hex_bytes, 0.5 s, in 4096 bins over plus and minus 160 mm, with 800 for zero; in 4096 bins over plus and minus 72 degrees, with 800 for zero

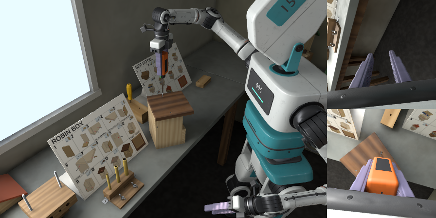R -13 616 1110, 0 100 0, 48 0 88, 42. L 187 995 611, -73 62 29, 68 72 17, 40. Base. Camera 985, -1 61 79, 100 1 0

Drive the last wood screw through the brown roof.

802807898800800800C01800800800800800800B04800800800
